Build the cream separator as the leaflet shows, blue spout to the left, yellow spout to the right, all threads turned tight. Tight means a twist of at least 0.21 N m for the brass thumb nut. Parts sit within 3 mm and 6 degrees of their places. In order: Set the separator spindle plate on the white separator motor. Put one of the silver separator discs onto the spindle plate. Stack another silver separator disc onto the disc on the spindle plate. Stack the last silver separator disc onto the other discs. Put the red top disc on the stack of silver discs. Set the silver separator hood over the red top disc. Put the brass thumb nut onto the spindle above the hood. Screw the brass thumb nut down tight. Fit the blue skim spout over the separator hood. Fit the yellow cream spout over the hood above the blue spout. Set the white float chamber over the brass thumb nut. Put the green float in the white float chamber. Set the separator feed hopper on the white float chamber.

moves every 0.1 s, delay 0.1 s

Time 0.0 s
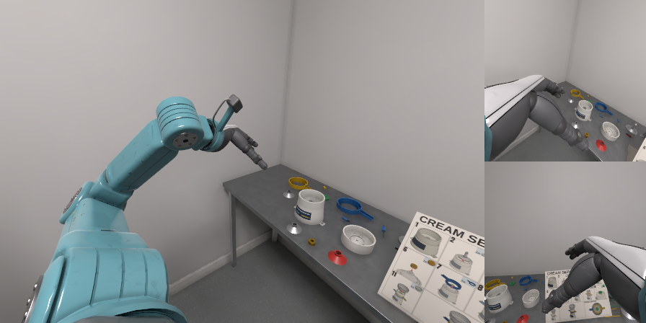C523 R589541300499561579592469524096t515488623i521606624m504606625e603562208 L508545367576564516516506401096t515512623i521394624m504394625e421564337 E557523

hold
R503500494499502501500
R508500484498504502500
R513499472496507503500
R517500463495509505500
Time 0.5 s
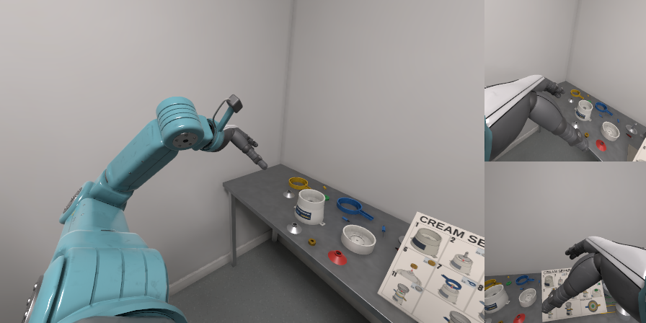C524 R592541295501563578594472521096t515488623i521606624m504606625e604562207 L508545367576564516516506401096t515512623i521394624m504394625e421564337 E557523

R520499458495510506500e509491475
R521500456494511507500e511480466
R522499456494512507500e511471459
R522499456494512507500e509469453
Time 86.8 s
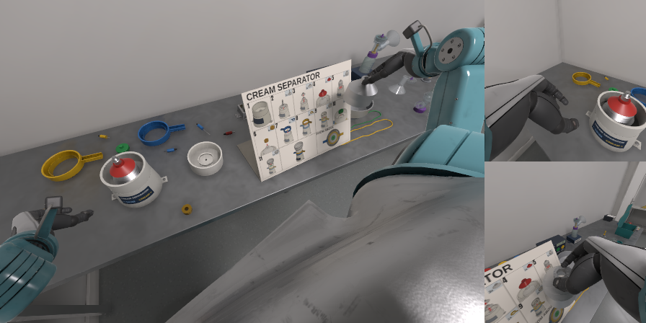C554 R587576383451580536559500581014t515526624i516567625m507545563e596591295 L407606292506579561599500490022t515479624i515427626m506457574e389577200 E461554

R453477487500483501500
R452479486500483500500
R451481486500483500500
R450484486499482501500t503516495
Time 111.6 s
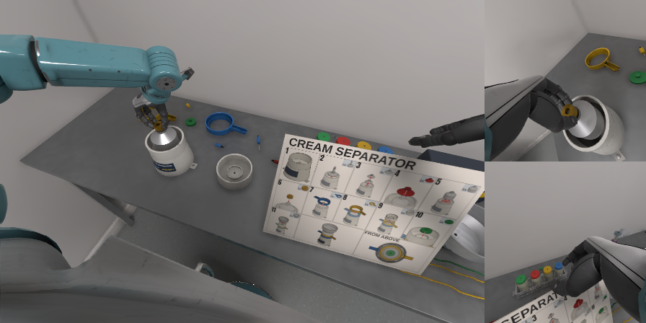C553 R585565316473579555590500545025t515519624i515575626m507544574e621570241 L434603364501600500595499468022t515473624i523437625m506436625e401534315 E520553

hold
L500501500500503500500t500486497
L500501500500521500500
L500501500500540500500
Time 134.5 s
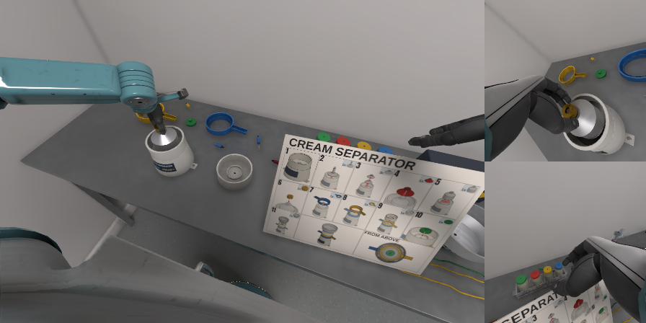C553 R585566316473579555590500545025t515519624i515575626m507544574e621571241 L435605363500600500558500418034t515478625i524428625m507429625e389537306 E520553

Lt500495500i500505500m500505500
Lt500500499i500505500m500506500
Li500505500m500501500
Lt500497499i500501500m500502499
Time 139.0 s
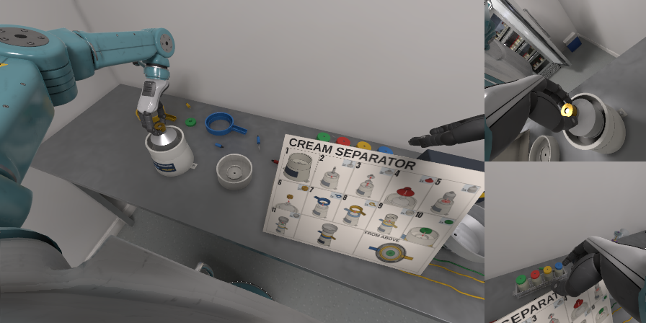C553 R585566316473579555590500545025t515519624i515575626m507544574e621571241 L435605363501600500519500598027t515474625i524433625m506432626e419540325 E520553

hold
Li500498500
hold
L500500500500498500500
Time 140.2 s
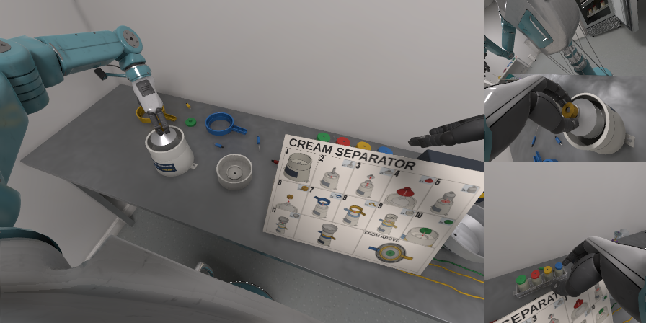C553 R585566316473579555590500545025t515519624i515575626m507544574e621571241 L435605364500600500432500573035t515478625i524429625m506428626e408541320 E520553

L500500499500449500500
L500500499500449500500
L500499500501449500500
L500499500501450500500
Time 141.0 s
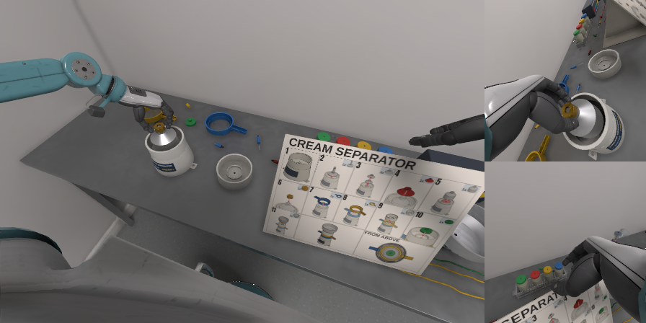C553 R585565316473579555590500545025t515519624i515575626m507544574e621570241 L434605363500600499419499442035t515478625i524429625m506428626e379539293 E520553

L501500499500464500500
L500500500500463500500
L500500501500462500500
L500500501501461500500e505495511
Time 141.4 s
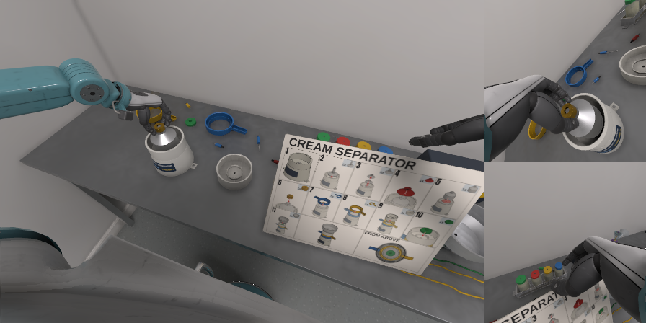C553 R585565316473579555590500545025t515519624i515575626m507544574e621570241 L435605363500600499460499408035t515478625i524429625m506428626e377540289 E520553

L500499501501456500500
L500498501501451500500
L500500501500448500500
L500500501500453500500e527494533
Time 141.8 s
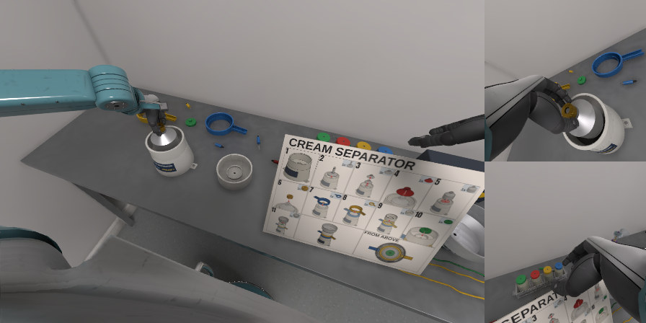C553 R585566316473579555590500545025t515519624i515575626m507544574e621571241 L435605363500600500526500403035t515478625i524429625m506428626e381538296 E520553

L500500500500471500500
L500500500
hold
Lt500496500i500503500m500505499
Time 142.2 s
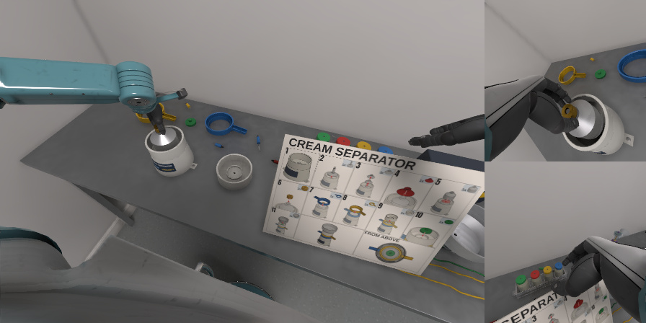C553 R585565316473579555590500545025t515519624i515575626m507544574e621571241 L435605363501600500558500418035t515478625i524429625m506428626e389536305 E520553

Lt500494500i500505500m500506499
Lt500494500i500505500m500506500
Lt500495500i500505500m500505500
Lt499500500i500505500m501500500
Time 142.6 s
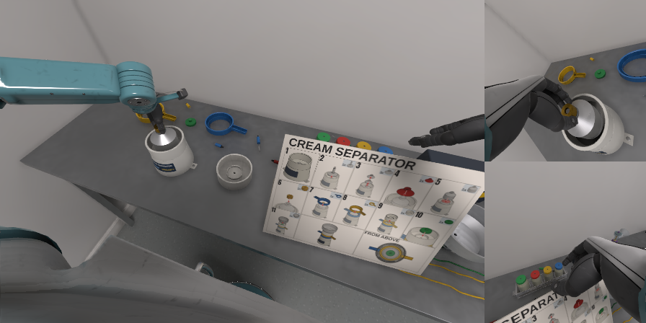C553 R585565316473579555590500545025t515519624i515575626m507544574e621571241 L435605363501600500557500418025t515474625i524434625m506433626e389536305 E520553

Lt500501500i500505500
Lt500490498i499503499m500505498
Lt502477493i498508497m499511496
L500500500500502500500
L500501500500508500500t502476492i498510497m499512496
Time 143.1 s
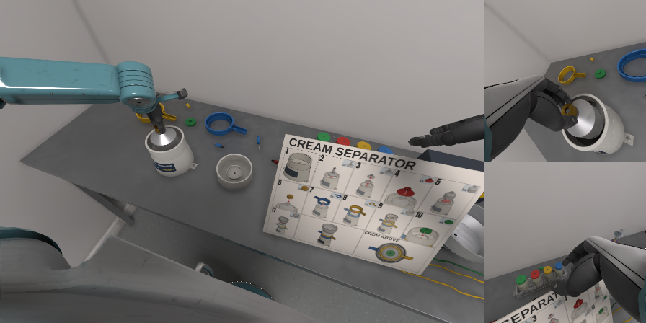C553 R585566316473579555590500545025t515519624i515575626m507544574e621571241 L435605363501600500557500418021t515472624i524436625m506434625e389536305 E520553

L500501500500518500500t502476491i498511496m500513495
L499501500500532500500
L499501500500544500500t502473490i498513496m500514495
L500501500500548500500t503469488i498514495m499515494
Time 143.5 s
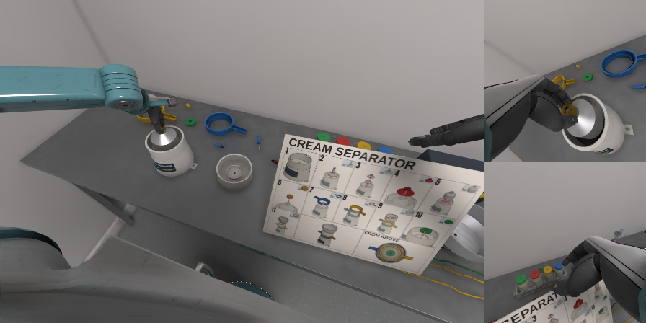C553 R585566316473579555590500545025t515519624i515575626m507544574e621571241 L435605363500600499525499403021t516472624i523436625m506435625e384537300 E520553

L500501500500547500500t503466486i498516494m499517493
L500501500500543499500
L499501500500539499500m500516493
L499501501500536499500
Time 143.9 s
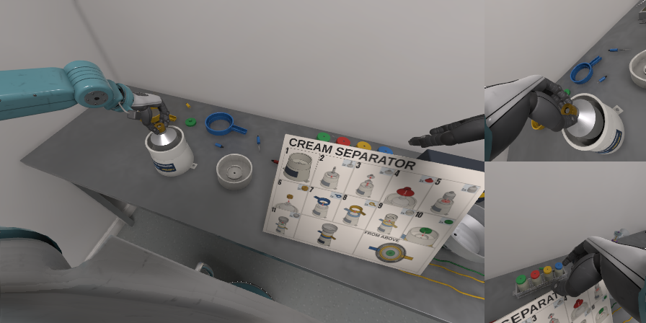C553 R585566316473579555590500545025t515519624i515575626m507544574e621571241 L435605363500600499460499409020t516471624i524437625m506436625e377539290 E520553

L500501501500535500500
L500501501500536500500
L500501501500538500500
L500500500500541500500
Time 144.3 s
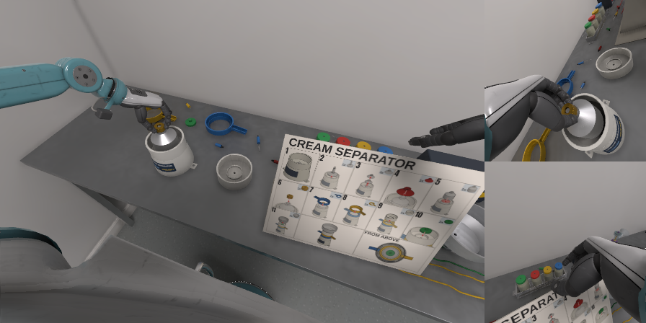C553 R585566316473579555590500545025t515519624i515575626m507544574e621571241 L435605363500600499419500441020t517471624i524436625m506436625e378539291 E520553

L501500500500544500500
L501501500500547500500e526498533
L501500500500545500500t501467486
L501500500500528500500
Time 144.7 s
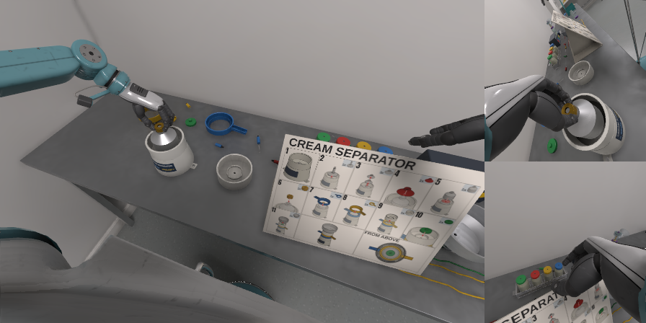C553 R585565316473579555590500545025t515519624i515575626m507544574e621571241 L435605363500600500400500502020t517471624i524436625m506435625e386539302 E520553

hold
hold
hold
L501500500499501500500
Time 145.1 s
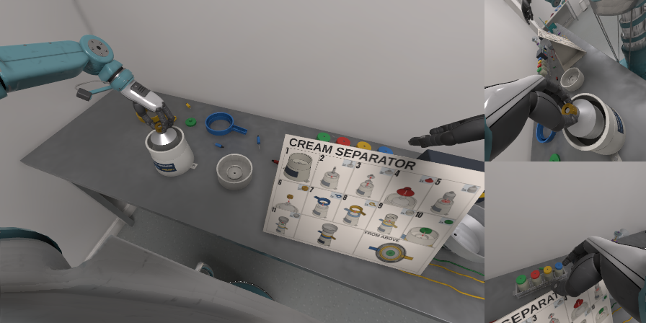C553 R585566316473579555590500545025t515519624i515575626m507544574e621571241 L435605363501600500402501518020t517471624i524436625m506435625e390539307 E520553

L501500500500504500500
L500500500500514500500
L500500500500522500500
L501500500500516500500t500467486
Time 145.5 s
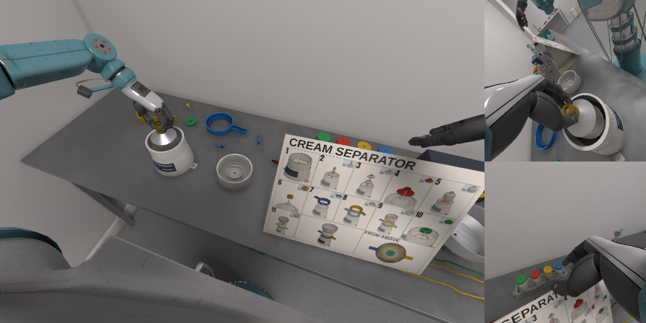C553 R585566316473579555590500545025t515519624i515575626m507544574e621571241 L435605363501600500405501531020t517471624i524436625m506435625e392540309 E520553

hold
hold
hold
L500500500500513500500
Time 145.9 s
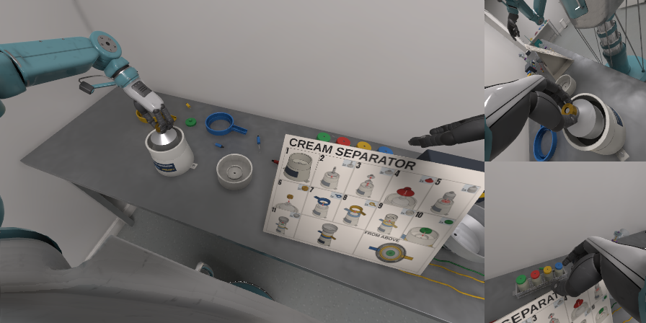C553 R585566316473579555590500545025t515519624i515575626m507544574e621571241 L435605363501600500408501540020t516471624i524436625m506435625e395540311 E520553

L500500500500524500500
L501500500499518500500
hold
hold
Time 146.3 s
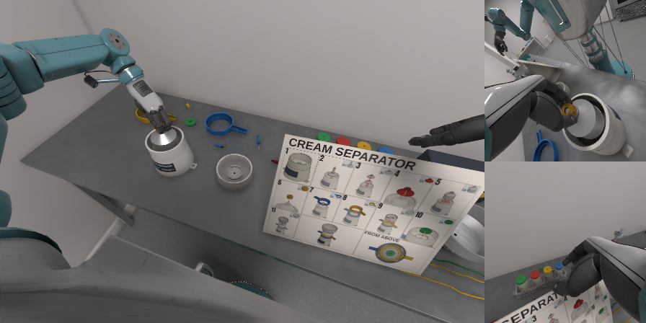C553 R585566316473579555590500545025t515519624i515575626m507544574e621571241 L435605363501600499420501559020t516471624i524436625m506435625e400541315 E520553

hold
L501500501500513500500
L501500501500524500500
L501500500500518500500
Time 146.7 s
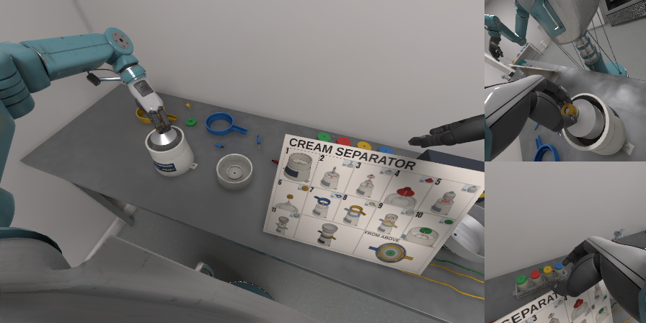C553 R585566316473579555590500545025t515519624i515575626m507544574e621571241 L435605363501600499428501569020t516471624i524436625m506435625e403541317 E520553

hold
hold
L500500500500507500500e507497504
L500500500500512500500
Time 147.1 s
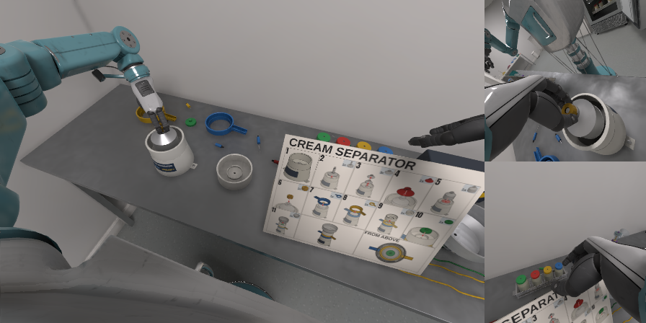C553 R585566316473579555590500545025t515519624i515575626m507544574e621571241 L435605363501600499436501577020t517471624i524436625m506436625e407542319 E520553

L501500500500510500500t498467486
hold
hold
hold
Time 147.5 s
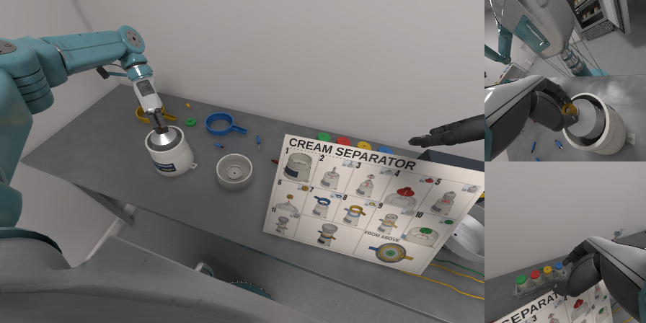C553 R585565316473579555590500545025t515519624i515575626m507544574e621571241 L435605363501600500444501583020t518471624i524436625m506436625e409541321 E520553

L500500500500507500500
L500500500500512500500
L500500500500510500500t496467486
hold
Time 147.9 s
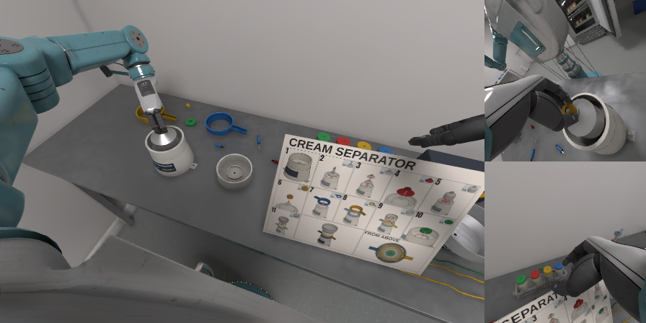C553 R585566316473579555590500545025t515519624i515575626m507544574e621571241 L435605363501600500453501588020t519471624i524436625m506436625e411541321 E520553

hold
L500500500500503500500t494467486m500514494
L501500500500506500500
hold
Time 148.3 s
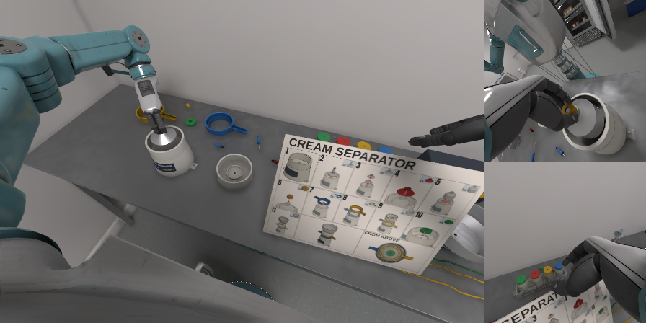C553 R585565316473579555590500545025t515519624i515575626m507544574e621571241 L435605363501600500456501590020t518471624i524436625m506436625e412542322 E520553

L500500500500500500500
L500500500500487500500
L500500500500473501500
L500500500500466500500e473496486
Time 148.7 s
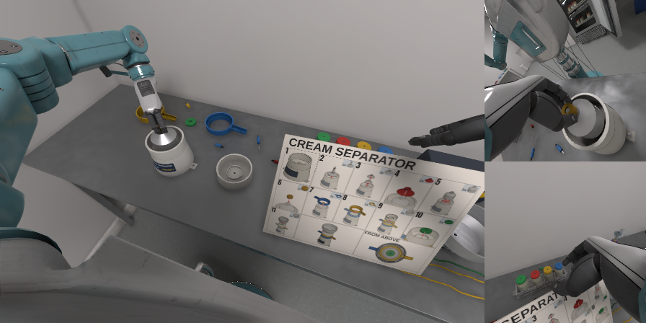C553 R585566316473579555590500545025t515519624i515575626m507544574e621571241 L435605363500600500446500584020t516471624i524436625m506435625e411542321 E520553

L501500500500468500500m500516493
L501500500500480500500
Lt505469488i497514496m499519492
L500500501500499499500
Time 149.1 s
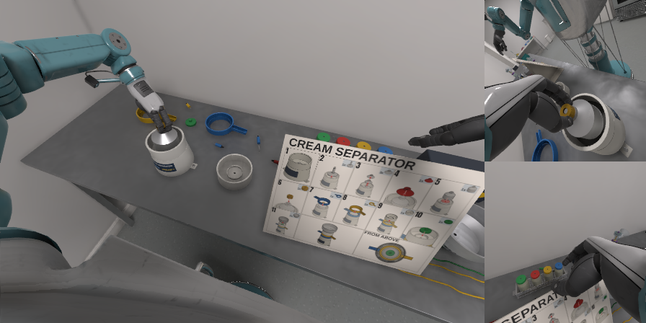C553 R585566316473579555590500545025t515519624i515575626m507544574e621571241 L435605363500600500419500558019t507470623i524438624m507433626e401541316 E520553

Lt508469488
hold
Lt507476491i498510496m500515494
Lt502491498i499503499m500505498
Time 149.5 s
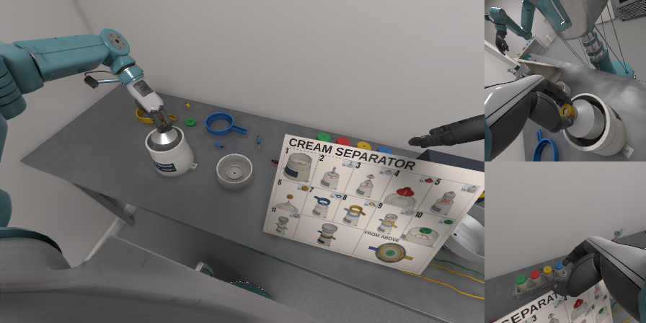C553 R585566316473579555590500545025t515519624i515575626m507544574e621571241 L435605363501600499419501558019t508470623i524438625m506433626e401541315 E520553

Lt499500500i500499500m500499500
Lt499501500i500499500
Lt500501500i500498500m500498500
Lt500501500i500498500m500498500
Lt501505500i500494500m500495500
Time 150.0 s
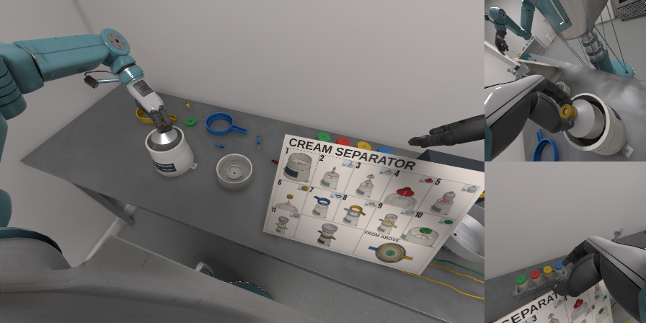C553 R585566316473579555590500545025t515519624i515575626m507544574e621571241 L435605363501600500419501558025t507473624i524436625m506431626e401541315 E520553

Lt505505500i500494500m500497499
Lt506503500i500494500m500500499
Lt505500500i500498500
Lt503499500
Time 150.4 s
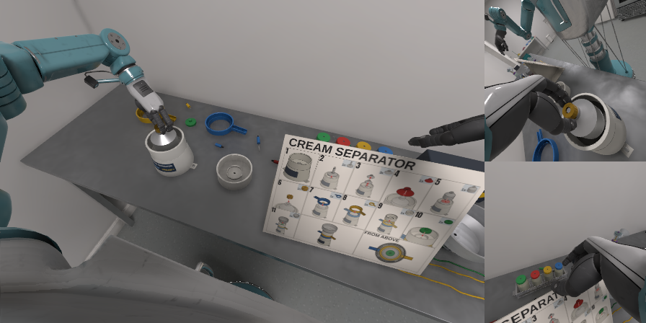C553 R585566316473579555590500545025t515519624i515575626m507544574e621571241 L435605363501600500419501558034t512477624i524429625m506428625e401541315 E520553

hold
Lt502500500
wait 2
L500487500
L500473500
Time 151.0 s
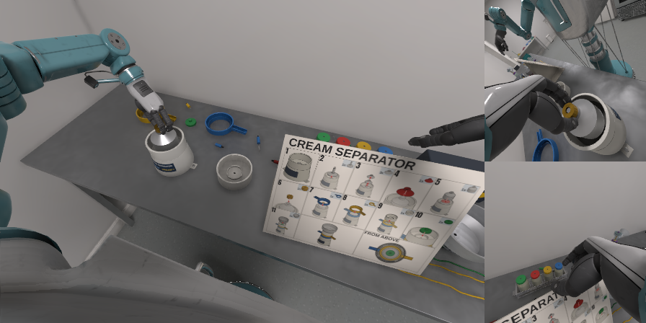C553 R585566316473579555590500545025t515519624i515575626m507544574e621571241 L435605363501600499419501558033t515477624i524429625m506429625e401541315 E520553

L500465499
L500466500500496501500
L500479500500477501500e480490485
L500493500500457500500e465495470
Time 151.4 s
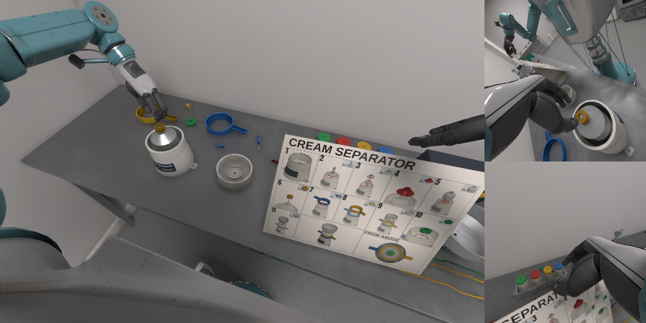C553 R585566316473579555590500545025t515519624i515575626m507544574e621571241 L435591364500600500415500553033t515477624i524429625m506429625e398536314 E520553

L499499499500446500500
L499500500500444499500
L501500500500448499500
L501501500500451499500
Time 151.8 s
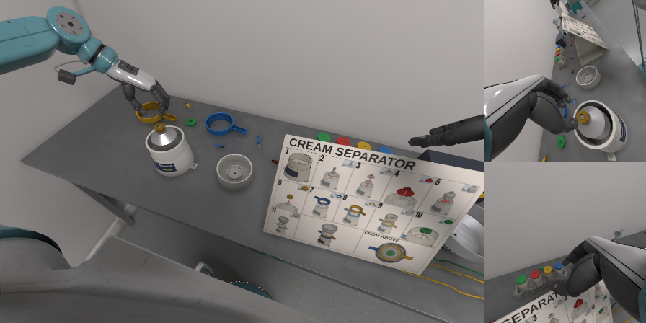C553 R585566316473579555589500545025t515519624i515575626m507544574e621571241 L434590364499600500402499478033t515477624i524429625m506429625e384536299 E520553

L500501500500454500500
L500500499500456500500
L501499500500457499500
L501500500500456499500
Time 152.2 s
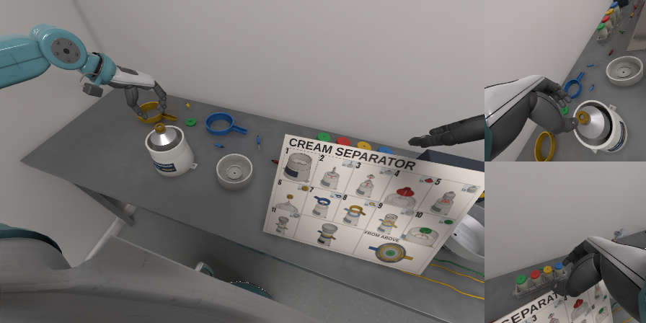C553 R585566316473579555590500545025t515519624i515575626m507544574e621571241 L435590363499600499437499422033t515477624i524429625m506429625e377538288 E520553

L500500501500455500500
L500500501501452500500
L500500501501448500500e515491526
L500500501500445500500
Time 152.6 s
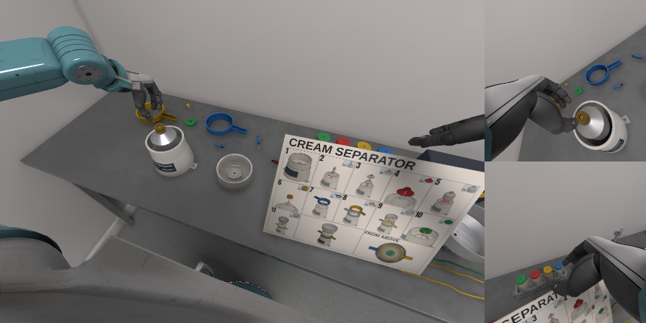C553 R585566316473579555590500545025t515519624i515575626m507544574e621571241 L435591363500600499501499400033t515477624i524429625m506429625e378538290 E520553

L500499502500444501500e531486540
L500500501499444501500
L500499501500444501500e540490538
L500500499500456501500
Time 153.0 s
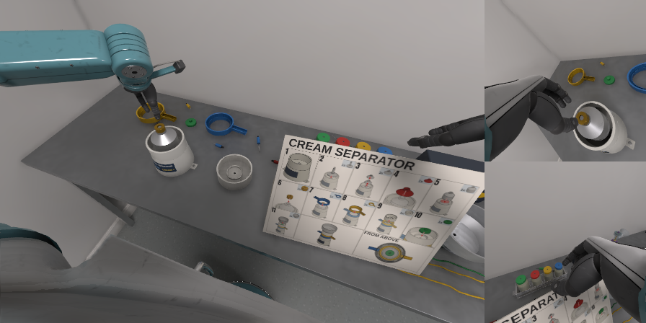C553 R585566316473579555590500544025t515519624i515575626m507544574e621571241 L435591364501600500574499432033t515477624i524429625m506429625e389533306 E520553

L500500499500478501500
L500500499499494500500
hold
hold
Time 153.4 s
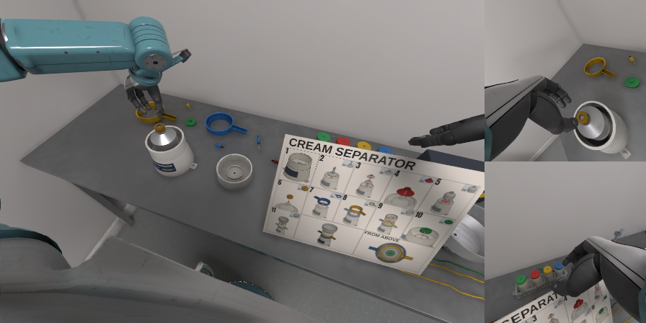C553 R585566316473579555590500545025t515519624i515575626m507544574e621571241 L435590363500600500590500457033t515477624i524429625m506429625e398531313 E520553

B500500497
B500500487
L500500500 B499500472
B499500458
